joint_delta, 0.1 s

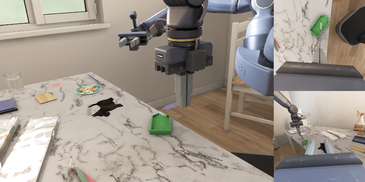R joints 16 79 45 69 33 46 62, 579 128 164, 0 100 -5, 100 0 0, 32. L joints 4 25 -45 103 5 44 85, 355 473 98, 0 0 -100, -75 -66 0, 1. Torso joints 462. Camera 329 942 300, 25 -90 -35, -97 -24 -6

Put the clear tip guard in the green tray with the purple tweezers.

L505506503497503498498499
